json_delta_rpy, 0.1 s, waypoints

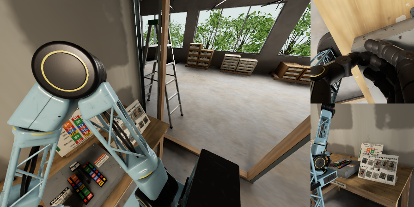R 357 293 114, 0 -1 -100, 92 -39 0, 19, tips 0 -19 175, 30 12 176, 0 23 179, -30 14 176. Base. Camera -14 129 836, 44 -70 -56, -84 -54 0

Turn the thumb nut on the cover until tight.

{"arm": {"position": {"x": 2.0, "y": 0.1, "z": 0.5}, "rotation": {"roll": 0.2, "pitch": -0.2, "yaw": -26.8}, "grip": 0.03, "thumb": {"thumb_x": 0.0, "thumb_y": 10.4, "thumb_z": -3.5}, "index": {"index_x": 0.0, "index_y": -0.9, "index_z": -0.4}, "middle": {"middle_x": 0.0, "middle_y": -9.2, "middle_z": -2.9}, "ring": {"ring_x": 0.0, "ring_y": -0.5, "ring_z": -0.5}}, "base": {"forward": 0.2, "left": 0.0, "turn_left": -0.1}}
